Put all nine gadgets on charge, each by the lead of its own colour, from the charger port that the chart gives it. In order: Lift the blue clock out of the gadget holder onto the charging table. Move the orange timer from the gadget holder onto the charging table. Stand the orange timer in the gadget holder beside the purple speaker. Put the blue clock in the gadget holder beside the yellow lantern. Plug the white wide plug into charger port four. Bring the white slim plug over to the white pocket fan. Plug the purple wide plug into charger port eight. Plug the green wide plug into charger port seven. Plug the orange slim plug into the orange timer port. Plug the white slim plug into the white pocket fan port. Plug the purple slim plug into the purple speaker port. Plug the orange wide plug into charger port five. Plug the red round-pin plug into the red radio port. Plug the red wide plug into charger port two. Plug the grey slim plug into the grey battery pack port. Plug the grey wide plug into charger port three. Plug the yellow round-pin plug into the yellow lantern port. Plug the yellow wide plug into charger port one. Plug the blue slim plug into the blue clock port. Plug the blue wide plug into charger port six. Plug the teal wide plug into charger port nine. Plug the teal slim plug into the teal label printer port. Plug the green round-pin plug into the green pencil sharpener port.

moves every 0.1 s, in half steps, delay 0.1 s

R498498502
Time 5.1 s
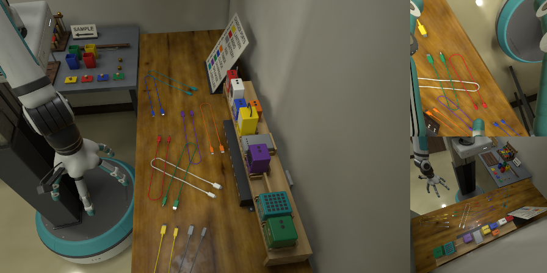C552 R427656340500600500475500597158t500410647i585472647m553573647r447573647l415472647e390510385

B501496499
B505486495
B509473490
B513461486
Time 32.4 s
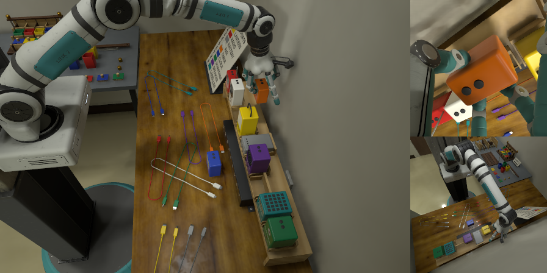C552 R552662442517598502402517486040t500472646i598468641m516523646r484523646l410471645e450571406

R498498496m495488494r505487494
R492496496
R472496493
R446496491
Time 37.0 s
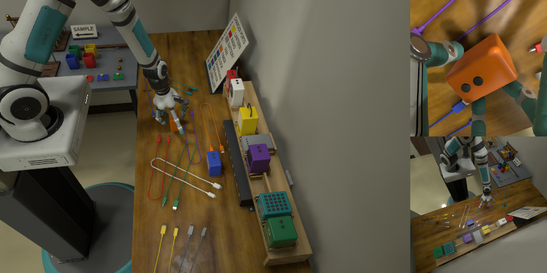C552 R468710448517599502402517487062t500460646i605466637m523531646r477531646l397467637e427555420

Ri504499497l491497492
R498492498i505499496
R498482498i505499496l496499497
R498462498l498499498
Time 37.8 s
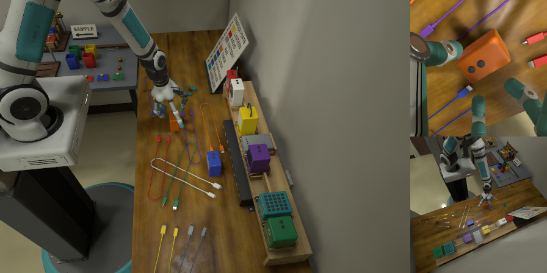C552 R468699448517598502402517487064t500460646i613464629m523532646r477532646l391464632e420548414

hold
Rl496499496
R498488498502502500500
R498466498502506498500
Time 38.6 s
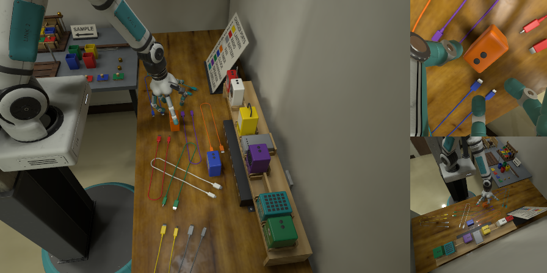C552 R468690448519598504405518524064t500460646i613463629m523532646r477532646l389464631e414543409

R500478498516566500500
R498478498516566500500
R498480498516564500500
R498482496518564500500
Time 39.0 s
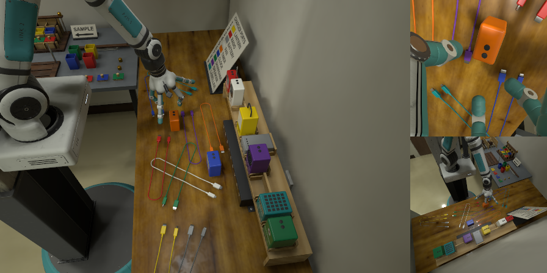C552 R468686448521598506424513564064t500460646i613463629m523532646r477532646l389464631e411541406

R498482496518566502500
R500482496518566502500
R500484496516564502500
R500488496516564502500
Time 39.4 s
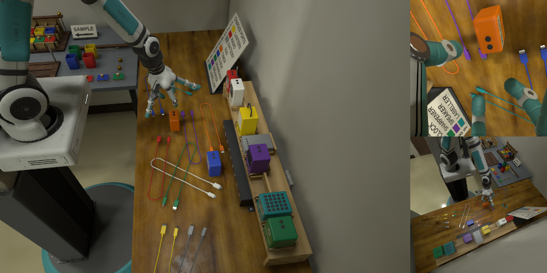C552 R468683448523597508470500595064t500460646i613463629m523532646r477532646l389464631e409539404

R500494496516566504500
R500504496516566506500
R500512496514566506500
R500514496514566506500
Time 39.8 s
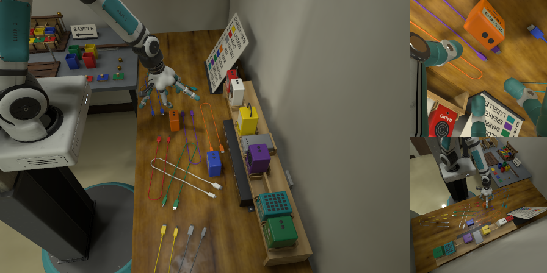C552 R469684447523597507513490599064t500460646i613463629m523532646r477532646l389464631e409540404

R500516498514564506500
R500516498512564506500
R500514498512566506500
R498514498512566506500
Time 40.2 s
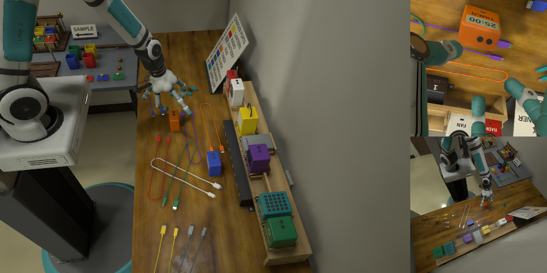C552 R469688447521598505564483575064t500460646i613463629m523532646r477532646l389464631e412542407

R498516496512566506500
R500518498512566506500
R500522498512566506500
R500524498510566504500
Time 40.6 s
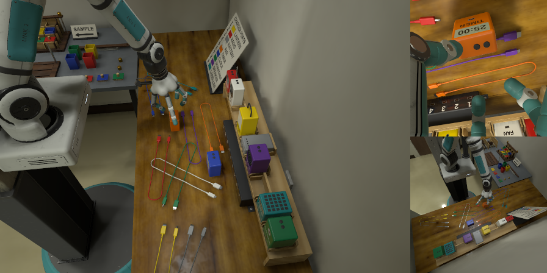C552 R469692447518598504591482538064t500460646i613463629m523532646r477532646l389464631e416544410

R498530498508552504500
R498538498504530502500
R498534498502512500500
R498516500
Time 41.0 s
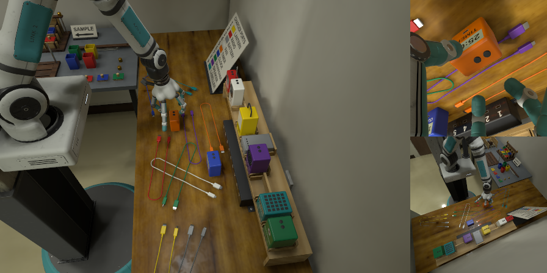C552 R469700447517598502598483512064t500460646i613463629m523532646r477532646l389464631e421548414

R498502498
hold
hold
R502516496
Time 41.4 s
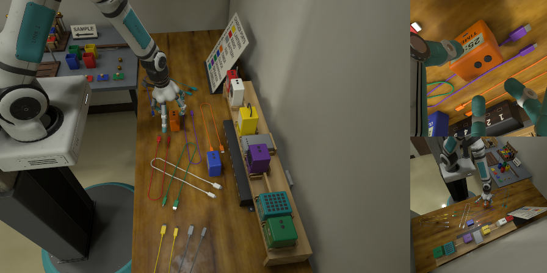C552 R469700447517598502598482513064t500460646i613463629m523532646r477532646l389464631e421549414

R506536494
R504538496
R500532498
R498524498
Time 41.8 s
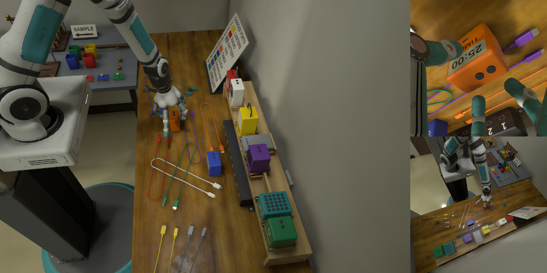C552 R470708446517598502598483513064t500460646i613463629m523532646r477532646l389464631e426554418

R498516498
R498508498
R498502498
hold
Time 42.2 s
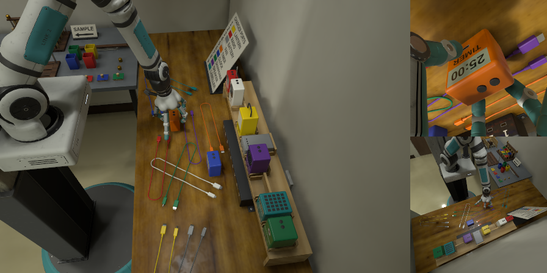C552 R470711446517598502598482513063t500460646i613463629m523532646r477532646l389464631e428555419

hold
Rt500502500m498498500r502498500l498499498
Rt500504500m497497500r502497500
Rm497497500
Rt500504500m498496500r502497500
Rt500504500m498496500r502497500
Rt500504500m498496500r502497500
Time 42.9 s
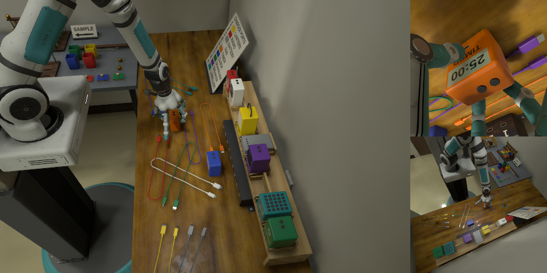C552 R470711446517598502598482513054t500465646i613463629m520528646r479529646l388464630e428555419

Rt500504500m497497500r502497500l499500499
Rt500504500m497497500r502497500
Rt500504500m497496500r502497500
Rt500504500r502497500
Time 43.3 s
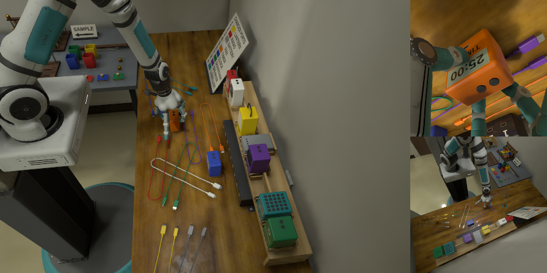C552 R470711446517598502598482513045t500470646i613463629m517525647r482525646l389464631e428555419

Rt500499500m500499500r500501500
Rt500505498i499500501m497495498r503496498l499500499
Rt500512495i496501504m494491495r506491496l502501502
Rt500516492i493502506m491488493r508488494l505501504
R498494498t500515493i493502506l506502505
R498490498t500516493i494502505m493488494l506502505
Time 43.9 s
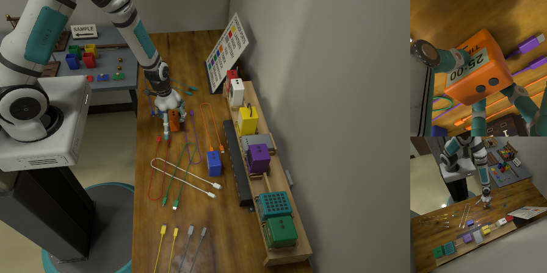C552 R470711446517598502598482513040t500472646i608465633m515523646r484523645l393465635e427555419

R500482498t500515493i494502505l506502505
R500474498i494502505m494488495
R498456500
R498434498
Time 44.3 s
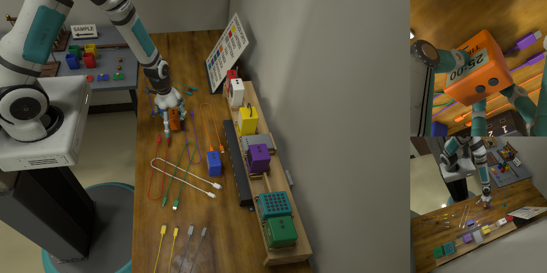C552 R470706446517598502598482513040t500472646i601467639m516523646r484523645l399467639e424551416

R498418498
R498412498
R498432498
R498468498
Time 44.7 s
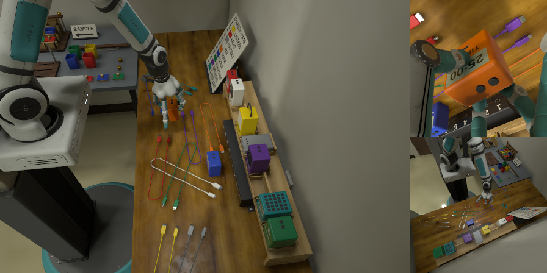C552 R470689447518598503598482513040t500472646i600468640m516523646r484523645l400467640e414542408

hold
Rr505490496
hold
R506498486500502500500
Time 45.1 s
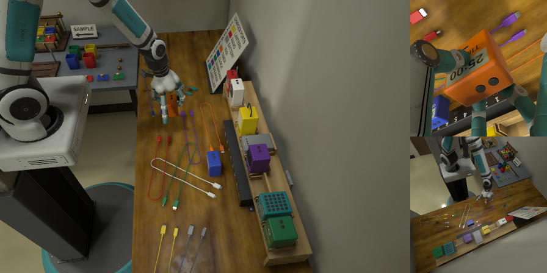C552 R470688447517598502598482513040t500472646i600468640m516523646r484523645l400467640e414542407

R517496466
R531496441500506502500m495487495
R544496415498512502500
R552496401498514502500
